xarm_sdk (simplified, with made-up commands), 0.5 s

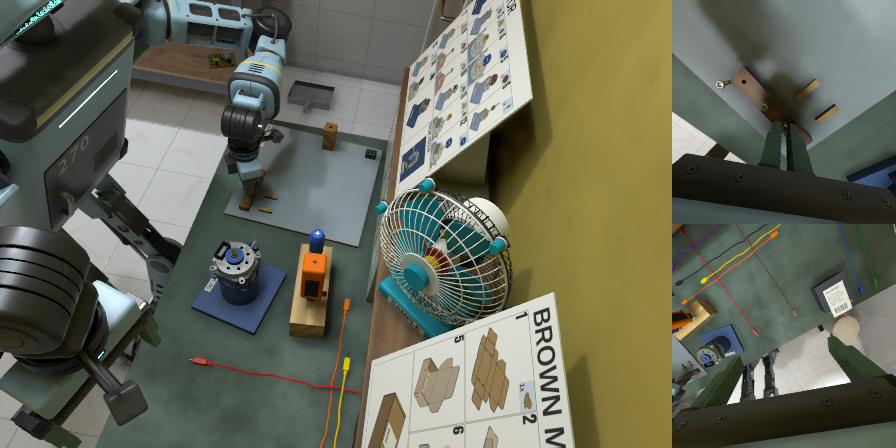R 499 -439 423, 0 0 -100, -16 -99 0, 110. L 371 146 46, 1 0 -100, 64 -77 0, 9. Base. Camera 728 -528 943, -11 58 -81, 95 30 9
right.set_servo_cartesian([498.8, -439.3, 423.5, 179.7, -0.1, -9.3])
right.set_gripper_position(850)
left.set_servo_cartesian([370.6, 145.9, 46.1, 179.8, -0.3, 39.8])
left.set_gripper_position(66)
base.move(0.0, 0.0, 0.0)

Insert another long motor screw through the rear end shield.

right.set_servo_cartesian([498.7, -439.5, 423.5, 179.7, -0.1, -9.3])
left.set_servo_cartesian([371.1, 146.0, 55.0, 179.8, -0.3, 39.8])
left.set_gripper_position(44)
